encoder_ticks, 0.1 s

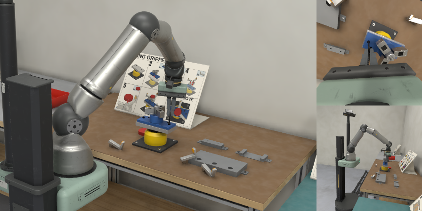R joints 34 37 39 97 -24 56 -14, 570 -52 995, -1 4 -100, -46 89 4, 4. Torso joints 552. Base. Camera -1106 -1050 1691, 80 50 -32, 55 -84 4
2440,2464,2491,3150,1772,2688,1885,4,552,0,0,2048

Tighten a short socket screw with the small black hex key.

2426,2459,2468,3154,1783,2671,1954,0,552,0,0,2048
